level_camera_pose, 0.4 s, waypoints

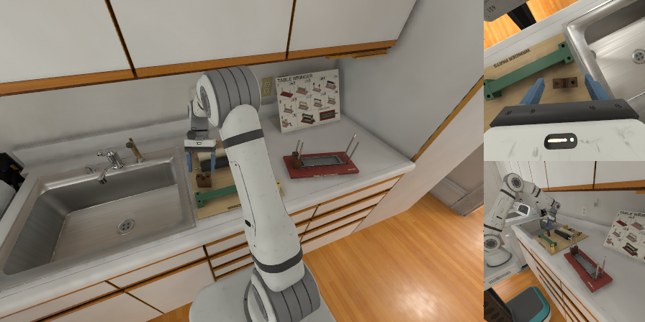R -159 542 516, -1 87 -50, -100 1 2, 78. Base. Camera 649, 0 69 72, 100 0 0
R460635379499587450400501502078 B500500500

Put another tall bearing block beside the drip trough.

R460649379499587451400500502078
